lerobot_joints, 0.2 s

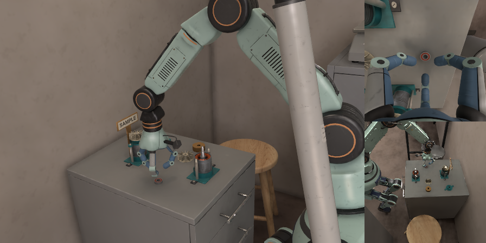R joints -20 24 102 -7 41 -46, 468 164 46, -1 0 -100, 34 94 -1, 40, tips 0 -28 133, 24 14 132, -24 14 132. Torso joints 21. Base. Camera -290 747 624, 67 -63 -40, -70 -71 -6
{"j1.pos": -19.7, "j2.pos": 24.2, "j3.pos": 102.3, "j4.pos": -7.3, "j5.pos": 40.9, "j6.pos": -45.5, "grip.pos": 28, "thumb_x.pos": 0.0, "thumb_y.pos": -27.7, "thumb_z.pos": 132.6, "index_x.pos": 24.4, "index_y.pos": 14.0, "index_z.pos": 132.5, "middle_x.pos": -24.4, "middle_y.pos": 14.3, "middle_z.pos": 132.3, "t1.pos": 20.9, "forward.pos": 0.0, "left.pos": 0.0, "turn_left.pos": 0.0}

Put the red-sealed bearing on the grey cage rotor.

{"j1.pos": -19.6, "j2.pos": 25.6, "j3.pos": 102.1, "j4.pos": -7.4, "j5.pos": 39.7, "j6.pos": -45.4, "grip.pos": 28, "thumb_x.pos": 0.0, "thumb_y.pos": -27.7, "thumb_z.pos": 132.6, "index_x.pos": 24.5, "index_y.pos": 14.0, "index_z.pos": 132.4, "middle_x.pos": -24.5, "middle_y.pos": 14.3, "middle_z.pos": 132.2, "t1.pos": 20.9, "forward.pos": 0.1, "left.pos": 0.0, "turn_left.pos": 0.0}
